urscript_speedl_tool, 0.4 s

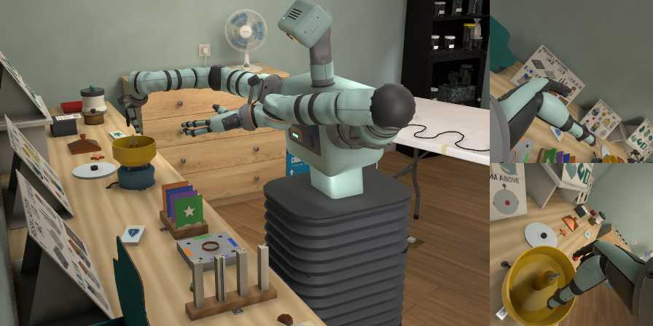R -410 569 1965, 1 100 0, -49 0 87, 61, tips 13 -11 103, 13 89 104, 5 36 64. L -114 369 1358, -64 5 76, 71 -33 62, 81, tips 13 10 103, 18 -89 104, 3 -89 105. Base. Camera 783, -1 34 94, 100 2 0

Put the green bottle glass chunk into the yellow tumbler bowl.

speedl(in_tool([0.004, -0.027, -0.147, 0.08, 0.15, -0.21]), a=5) # right
rq_move(138) # right
set_thumb([0.000, 0.045, 0.003]) # right
set_index([0.000, -0.046, 0.003]) # right
set_middle([0.000, 0.000, 0.000]) # right
speedl(in_tool([0.000, 0.000, 0.000, 0.00, 0.00, 0.00]), a=5) # left
rq_move(0) # left
set_thumb([0.000, 0.000, 0.000]) # left
set_index([0.000, 0.000, 0.000]) # left
set_middle([0.000, 0.000, 0.000]) # left
set_base([0.000, 0.000, 0.000])
